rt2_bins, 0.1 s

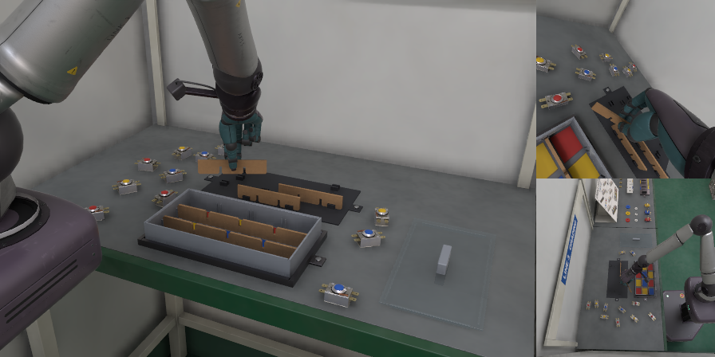R 526 -101 85, 0 0 -100, 92 39 0, 0, tips 15 39 124, 24 54 125, 7 54 125, -10 42 56, -22 42 51. Camera -325 -510 501, 84 33 -43, 37 -93 0

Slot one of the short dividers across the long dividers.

0 121 128 128 128 128 143 255 128 128 128 128 128 128 128 128 128 128 128 128 128 128 128
